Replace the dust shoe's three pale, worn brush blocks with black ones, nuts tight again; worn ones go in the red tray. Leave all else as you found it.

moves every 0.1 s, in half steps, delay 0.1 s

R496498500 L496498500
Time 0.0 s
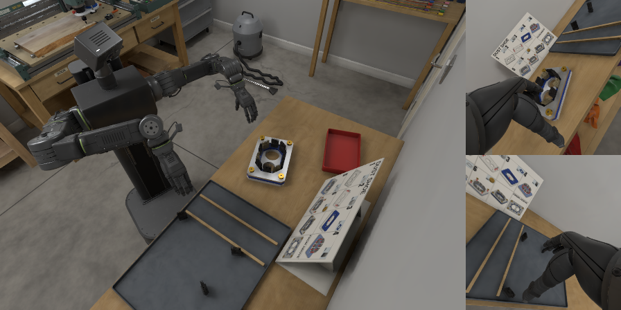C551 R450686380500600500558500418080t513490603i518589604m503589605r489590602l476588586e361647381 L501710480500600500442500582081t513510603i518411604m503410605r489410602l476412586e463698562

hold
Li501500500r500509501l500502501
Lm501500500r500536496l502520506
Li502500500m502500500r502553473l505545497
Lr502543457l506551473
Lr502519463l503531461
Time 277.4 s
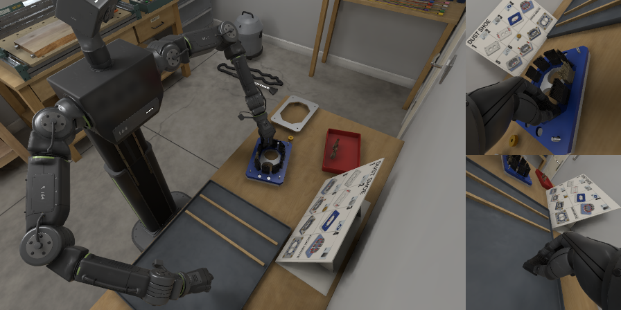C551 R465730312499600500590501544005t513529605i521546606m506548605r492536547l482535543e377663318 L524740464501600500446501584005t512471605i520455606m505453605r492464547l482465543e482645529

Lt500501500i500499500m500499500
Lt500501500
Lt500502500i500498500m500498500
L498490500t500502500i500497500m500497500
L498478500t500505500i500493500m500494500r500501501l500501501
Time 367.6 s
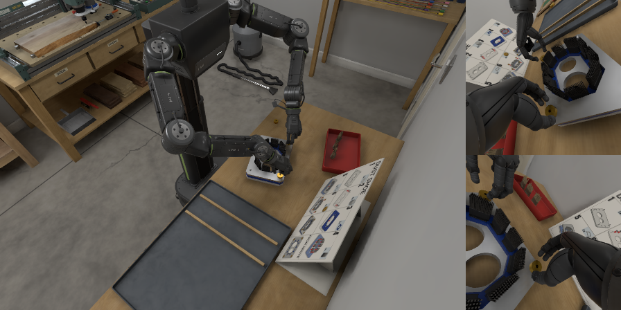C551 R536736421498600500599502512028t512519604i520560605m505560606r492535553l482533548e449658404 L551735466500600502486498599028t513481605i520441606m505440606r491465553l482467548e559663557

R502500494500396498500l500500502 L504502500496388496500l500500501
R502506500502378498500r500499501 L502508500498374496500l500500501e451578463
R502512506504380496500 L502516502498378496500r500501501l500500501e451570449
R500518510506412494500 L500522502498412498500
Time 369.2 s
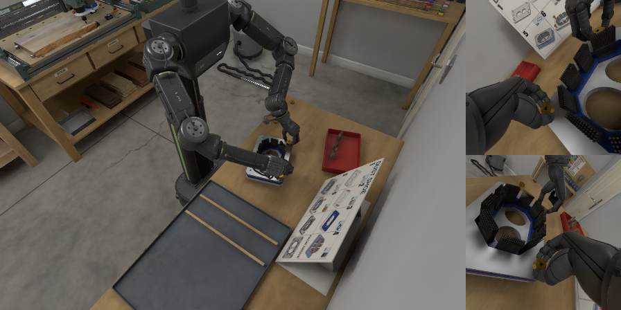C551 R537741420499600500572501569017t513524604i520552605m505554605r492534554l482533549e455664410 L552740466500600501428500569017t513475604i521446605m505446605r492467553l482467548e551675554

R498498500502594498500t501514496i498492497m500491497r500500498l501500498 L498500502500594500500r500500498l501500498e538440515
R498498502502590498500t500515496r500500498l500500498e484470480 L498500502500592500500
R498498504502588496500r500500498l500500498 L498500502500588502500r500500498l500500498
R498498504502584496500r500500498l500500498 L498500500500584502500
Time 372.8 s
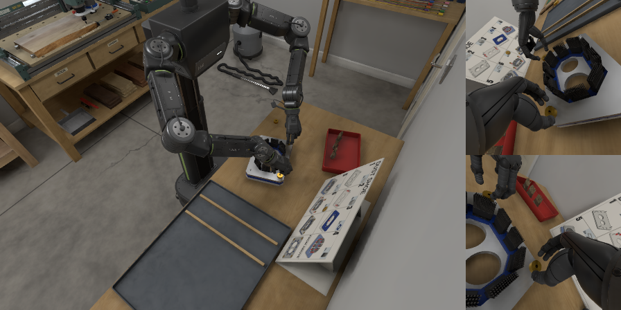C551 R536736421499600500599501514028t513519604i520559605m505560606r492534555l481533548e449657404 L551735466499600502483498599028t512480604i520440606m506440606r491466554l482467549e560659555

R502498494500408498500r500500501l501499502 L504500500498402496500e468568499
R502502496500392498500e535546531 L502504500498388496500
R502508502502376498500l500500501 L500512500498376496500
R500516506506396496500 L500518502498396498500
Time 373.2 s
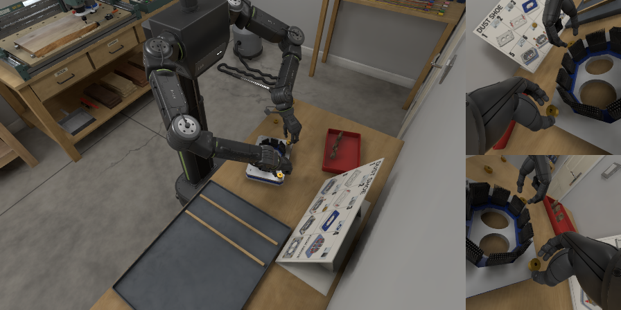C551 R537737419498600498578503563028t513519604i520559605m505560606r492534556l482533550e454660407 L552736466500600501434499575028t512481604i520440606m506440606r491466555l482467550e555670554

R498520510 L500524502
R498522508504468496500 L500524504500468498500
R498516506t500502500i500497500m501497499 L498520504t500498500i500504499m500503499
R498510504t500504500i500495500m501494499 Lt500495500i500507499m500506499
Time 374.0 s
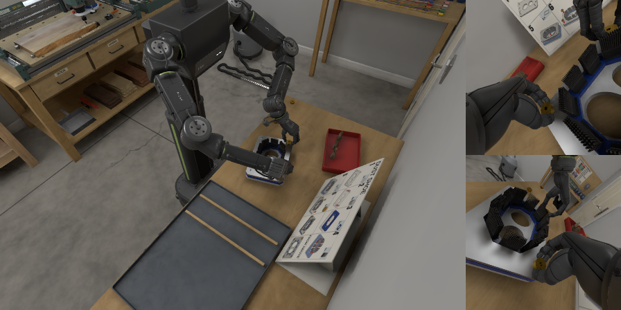C551 R537740421500600500556499583020t513521604i520553606m506555605r492534556l482533550e460665413 L552740466500600500415500552020t512477605i520445605m505445605r491466555l482467550e550676550

R498500500500528500500t500508499i499497499m500498499r500500499 L498500502500528500500t502487496i499507498m500505498r500500497l500500498e514482510
R498500500498552500500t501514497i499495498m500495498r500500497l500500498 L498500502500552500500t502484495i499508497m500507497
R498500500498574500500t501508498i499497499m500497499l501500498 L498500502500574500500i499509497m500507497r500500498l501500498
R500500500500590500500t501508498i499496499m500496499e461468467 L498500500500590500500m500507498r500500498l501500498
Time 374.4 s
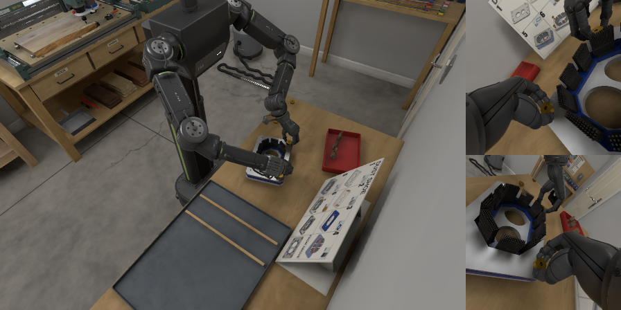C551 R537741420499600499573501568018t513524604i520553605m505555605r492534553l482533548e455665410 L552741466501600501428500570017t513475604i520445605m505446604r491466552l482467548e553673552

R500498500500596500500t501509497i499494498m500495498r500500498l501500498 L498498502500596500500r500500498
R498498502502596498500t501511497i499493498m500494498r500500498e482464476 L498500502500596502500r500500498l500500498
R498498504504592498500t501513497i499492498m499493498r500500498l500500498 L498500500500594502500
R498498504504584496500t501515496r500500498l500500498 L498500500500584502500r500499498l500500498e533418469
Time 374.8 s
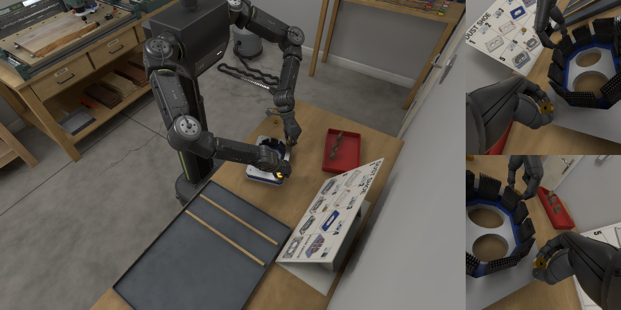C551 R537741420498600499597502524017t513524604i520553605m505554605r492534551l483533546e452659406 L552741466501600501471499596017t512475604i520445605m505446605r491466550l482467546e558664555

R500498502502574496500t501514496r500500498 L498498500500572502500
R500498500500564496500i498493497m500493497r500500498l500501498 L496498500500562502500
R500498498498558496500r500500498 L494500502500558502500r500499498l500499499e514404414
R500498498498552498500 L500498502500550500500
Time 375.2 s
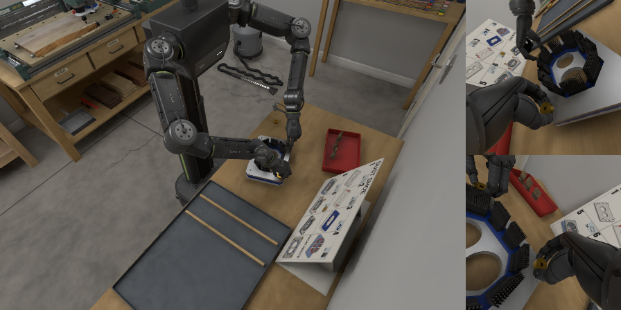C551 R537741421499600501599501488016t512524604i520552605m505554605r492534549l482534544e448665407 L551741466500600501509499600017t511476604i520446605m505446605r492465548l482467544e562651547

R498498498498548498500 L504498500500542498500e501454448
R500498498498544498500t503515495i499494498r500501499l500501499 L506498498500538498500e498504490
R500498500498542500500t503510497i500496499m500495498 L504498500500538498500t501486496i499507498m500504498r500499499l500499499
R500498500498540500500 L502498502500538500500t500485495i498509498m499505498
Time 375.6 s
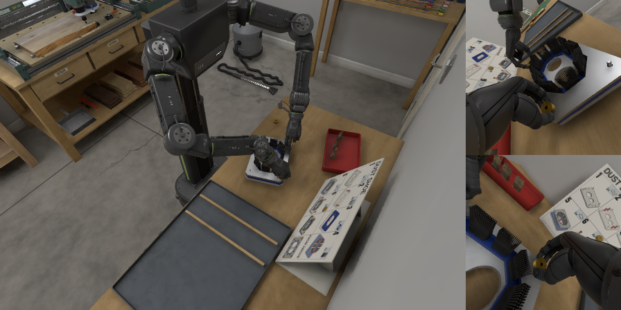C551 R537741420500600500593500464017t513524604i520553605m505554605r492535548l482535543e447670410 L552741466501600501530499595017t514476604i520445605m506447605r492464547l482466543e562647542

R500498502500544500500t501509498i499495499r499501499 L500498504500544502500
R500498502500560500500 L500498504500562502500
R500498502500572500500t501510497e531528531 L500498502500574502500t499486496m500505498
R500498502500568500500t502512496i499494498m500494498r500501500 L500498502498570502500
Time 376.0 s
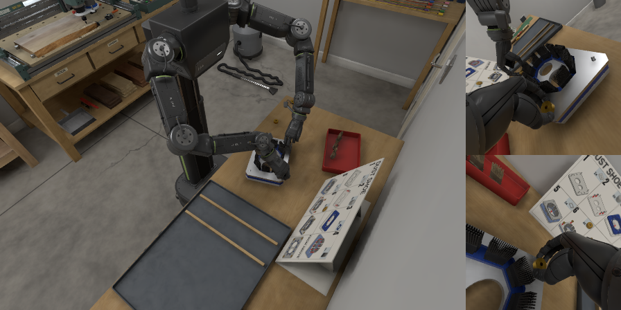C551 R537741420500600501580500440017t513523604i520552605m505554605r491535547l482535543e449674413 L552741466501600501556498583016t514474604i520444606m505447605r492464547l482465542e560656545

R500498502498552500500t502514496e530510521 L498498504498554502500
R500498502498532500500t502515496i499493498m500493498
Rt503515496m500493497 L498500504500516500500t498487496i499511497
Rt503513496i499495498
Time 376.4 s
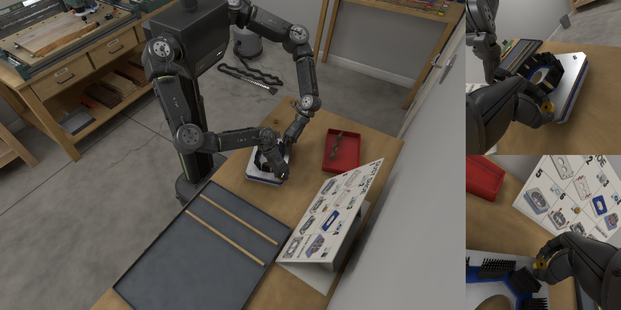C551 R537741420500600500564500423016t512524604i520552605m505554605r492536547l482535543e452675415 L552741466500600500573500568016t513474604i520444606m505447605r492464547l482465542e559659542

Rt503510498i499496499m499495498
hold
hold
R498498502500498500500t501507498i499497499m500497499 Lt500491497i499507498m500504498
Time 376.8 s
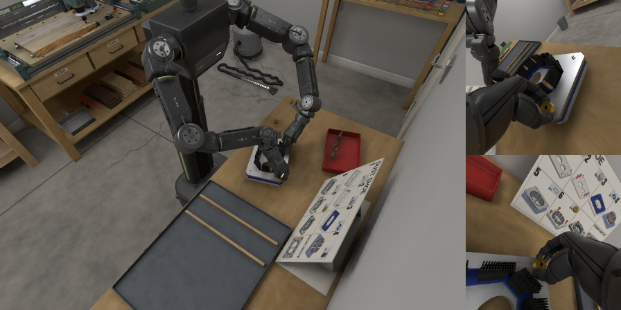C551 R537741420500600500563500422017t513523604i520552605m505554605r492536547l482535543e453675416 L552741466500600500574500567016t512474604i520444606m505446605r492464547l482465542e558659542

Rt500502500i500499500m500499500 L500498502500498500500t500498500i500502500m500501500
R498492502500494500500t500499500i500501500m500501500 L500492502500494500500t500501500i500499500m500499500
R500484502500488500500t500499500i500501500m500501500 L500484504500486500500t500501500i500499500m500499500
R500478502500474500500t500498500i500502500m500502500 L498478504500474500500t500502500i500498500m500498500
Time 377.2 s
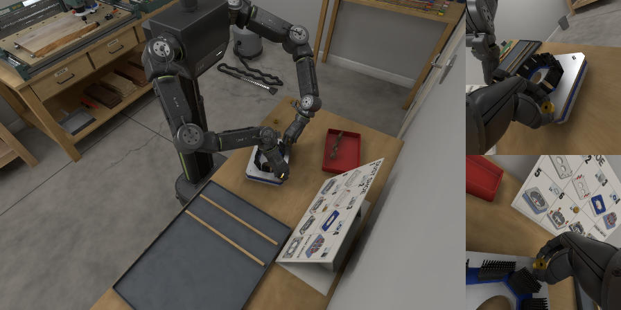C551 R537740420500600500565500424020t513522605i520554606m505555605r492536547l482535543e452675415 L552740466500600500572500569020t512476604i521442606m505444605r492464547l482465542e559659543

R498474502500460500500t500498500i500503500m500503500 L498474502500462500500t500503500i500498500m500498500
R496478502500450500500t500497500i500503500 L496478502500452500500t500504500i499497500m500497500
R496484500500446500500t500498500i500504500r500498502l500499503 L496484500500446500500i499498500r500501502l500501502e516456512
R496488500500444500500m501501500r500497503 L496490500500444500500t500502500i499500499r500501503e514450502
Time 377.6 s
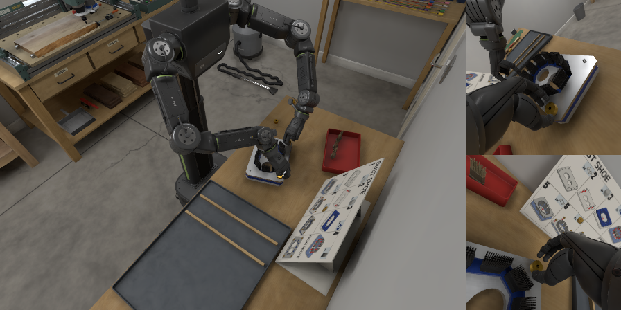C551 R537737420500600500581500441026t512519605i520557606m505558605r492536548l482535543e449671411 L552737466501600501555499584027t512479604i520439606m505441605r492464547l481465543e561654547

R496492500500444500500m501501500r500499505l500498505 L494492500500444500500r500502506l501502505
R496492500500444498500i500501500r500500504l500500503 L494492500500444498500t500501500l500500503
R496494500502448498500r500499503l500500502 L492492504500448500500r500500503l500500502e505424454
R496496500502452500500r500499502l500500501 L492492504498454502500r500500502l500500501e504462484
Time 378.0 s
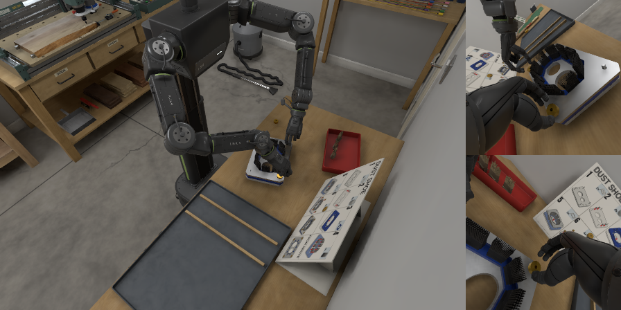C551 R537736420500600500595500467028t512519605i520559606m506559605r492534553l482534548e446667408 L552736466502600501528498596027t512480604i520440605m505441605r492466553l482466547e563642542

R498496500500458500500r500500502l500500501 L490494504498458504500l500500501e503520528
R498496502500460500500 L492496504498460502500r500500502l500500501e501552550
R498496502500462500500l501500501e510468488 L498496504498460500500l500500501e497562552
R498496502500462500500r500500501 L502496502498460498500r500500501l501501502
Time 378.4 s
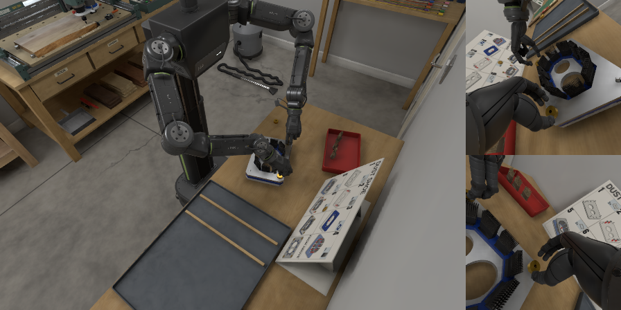C551 R537736420500600500599500490028t512519605i520559606m506559605r492534555l482533549e446663406 L551736466500600501507499600028t512480604i520440605m505441605r492466555l481467548e563646547

R498496500500462500500 L502496500498460498500
R496496500502462500500 L500496500498460498500
R496498500502454500500l500499501 L498498500500452498500
R498498500500438500500 L498500502500436498500
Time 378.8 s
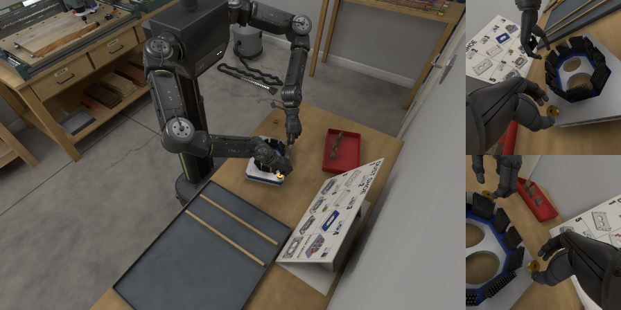C551 R537735420499600500599501511028t512519605i520559606m506559605r492533555l482533550e448658404 L551735466500600501485499599028t512480604i520440605m505441605r492466555l482468550e562655553

R500500500500422500500 L500500502498420498500
R502500500498406498500 L500504502498404498500
R502506502500384498500 L500508500498384498500e461574469
R500512506504380496500 L498514500498382498500e459568453
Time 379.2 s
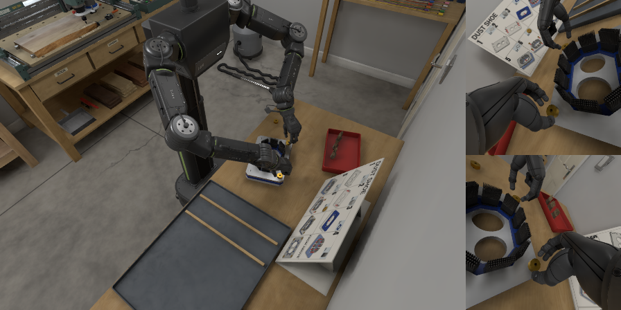C551 R537736419498600498585503553028t512519605i520559606m506559605r492533555l482532550e452659406 L551736466500600501442499581028t512480604i520440605m505441605r492466555l482468550e557665553

R500518508506410496500 L498520500498412498500
R500520508506448496500 L498524502
R498518506 L498524504
R496514504t500505500i500495500m500496500 L496516502t500496500i500503500m501505500
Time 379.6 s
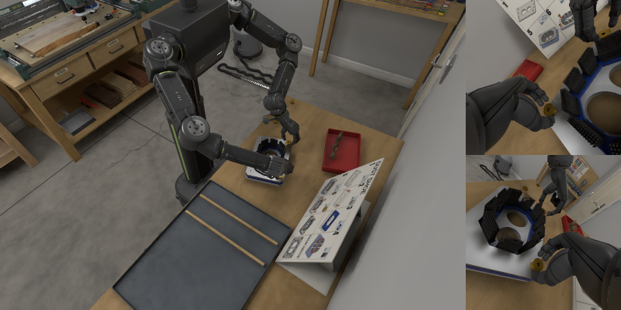C551 R537739420500600501558500581028t512519605i520559606m506559605r492533555l482532550e460664412 L551739466500600500416500554028t512480604i520440605m505441605r492466555l482468550e553672548

Rt500506500i500494500m500495500 Li500504500
Ri500494500m500495500 Lt500496500i500504500m500505500
Rt501500500i500494500m500495500 Lt500496500i500504500m500501500
R500500502500506500500t501503499i500498499m500499499 L498500502500506500500t500501500i500504500
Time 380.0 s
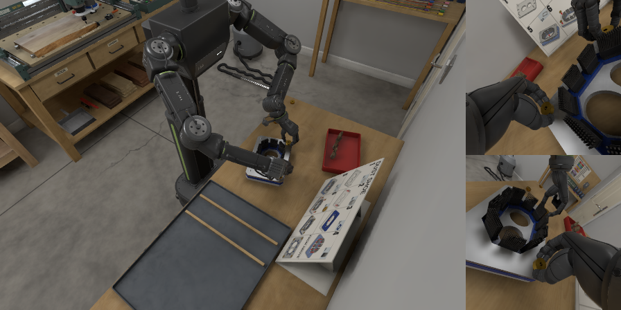C551 R537740420500600501557499582020t512522605i520554606m506555606r492533555l482532550e460665413 L551740466500600500416500554020t512477604i520444605m505444606r492466555l482468550e552673548

R500500502500518500500t501510497i499496498m500497498r500501499l500501499 L498500502500518500500t501499500i500501500m500502499
R498500500500536500500t501517495i499494497m499495497r500500497l501500498 L500500502500536500500t501492498i500502499m500506498r500500499l500499499
R498500500498560500500t502518495i498492498m499493498l501500498 L500500502500560500500t502486496i499505498m499508497r500500497l500500498
R500500500498580500500l501500498 L500500502500580500500t501484495i499507498m499508497e528456525
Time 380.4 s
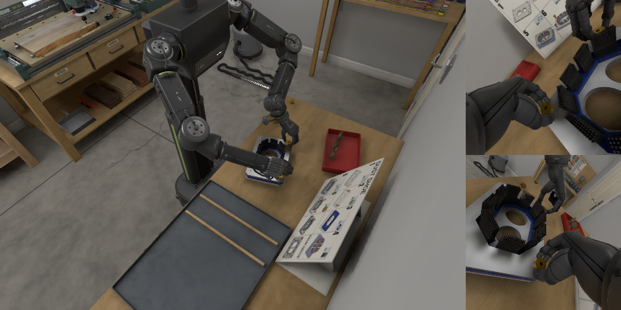C551 R537741420499600500569500572017t512524604i520554605m505554605r492534553l483533548e457665411 L551741466500600501425500566018t513476604i520445605m505446605r492466554l482467549e554671550

R500498502498592500500m500493498r500500498l500500498 L500500502500592500500t500489497i499505499m500506498l501500498
R498500502500596498500t502515495i499490497r500500498l500500498e473464472 L500500502500596500500r500500498l501499498
R498500504502594498500r500500498l500500498e474488484 L498500500500596502500t500491498r500500498
R498500504504592496500 L498500500500594502500t500489497i499507498r500500498l500500498
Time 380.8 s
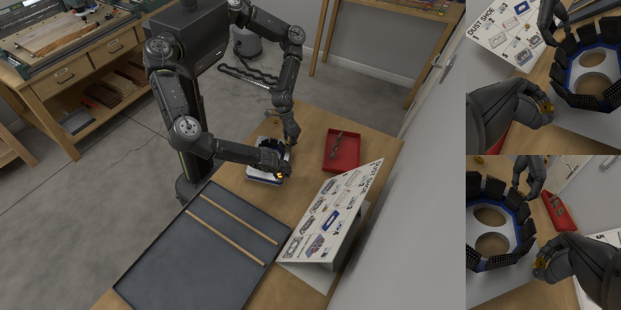C551 R537741420498600499595502531017t513524604i521554606m505554605r492533551l482533546e452660406 L551741466501600501465499594018t513475604i519445605m505446605r492466551l483467546e559662553

R500498504504588496500r500500498l500501498 L496500500500588502500t500487496m500507497r500500498l500500498
R500498502500586496500 L492500500500584502500t501486496r500500498
R500498502500578496500 L500498500498572500500r500500498l500499498
R500498500498564498500i498493497r500501499l500501499e490540520 L506494500498558498500e488382370
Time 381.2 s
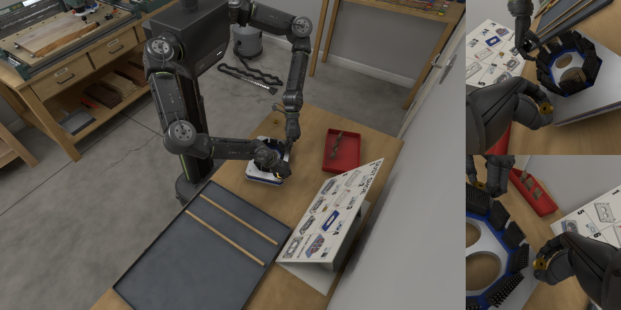C551 R537741420499600501599501487017t510523604i520552605m505554605r492533549l482534544e447666408 L550741466499600501512499599017t511477604i519447604m505447604r492466549l482466544e562647543

R500498500498552498500 L512494500498544498500e484424406
R500498500498542498500t505517495i498493498r500501499l500501499 L510496502502538500500t502483495i500504499m500504500r499499499l500499499e485460442
R500498502500538500500 L502498506506538502500
R500498502500536500500 L500498506504536500500
